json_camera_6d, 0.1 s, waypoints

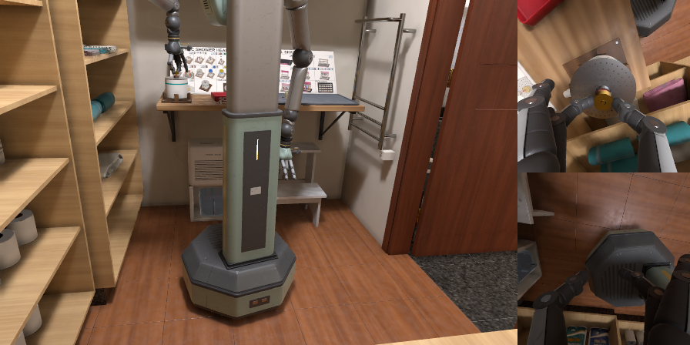R 119 4 1873, -10 94 33, 40 34 -85, 44, tips 0 -31 145, 23 102 129, 0 30 147, -23 102 129. L -442 -541 1876, -3 93 37, -32 34 -88, 23, tips 0 21 145, 23 -78 145, 0 -21 146, -23 -84 143. Base. Camera 1220, 4 -93 -37
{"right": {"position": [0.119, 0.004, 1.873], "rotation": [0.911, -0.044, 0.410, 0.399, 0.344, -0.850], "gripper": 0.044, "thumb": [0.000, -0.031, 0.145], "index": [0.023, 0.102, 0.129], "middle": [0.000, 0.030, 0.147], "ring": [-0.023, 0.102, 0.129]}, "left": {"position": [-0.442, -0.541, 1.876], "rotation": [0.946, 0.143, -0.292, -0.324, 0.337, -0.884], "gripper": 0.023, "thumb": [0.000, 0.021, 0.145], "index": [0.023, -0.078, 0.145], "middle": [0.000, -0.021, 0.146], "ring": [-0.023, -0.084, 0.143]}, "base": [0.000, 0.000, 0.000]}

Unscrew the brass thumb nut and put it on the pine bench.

{"right": {"position": [0.119, 0.004, 1.873], "rotation": [0.911, -0.043, 0.410, 0.399, 0.345, -0.850], "gripper": 0.045, "thumb": [0.000, -0.032, 0.145], "index": [0.023, 0.102, 0.130], "middle": [0.000, 0.030, 0.146], "ring": [-0.023, 0.102, 0.130]}, "left": {"position": [-0.442, -0.548, 1.874], "rotation": [0.942, 0.147, -0.301, -0.333, 0.334, -0.882], "gripper": 0.009, "thumb": [0.000, 0.016, 0.143], "index": [0.023, -0.083, 0.143], "middle": [0.000, -0.014, 0.144], "ring": [-0.023, -0.091, 0.138]}, "base": [0.000, 0.000, 0.000]}
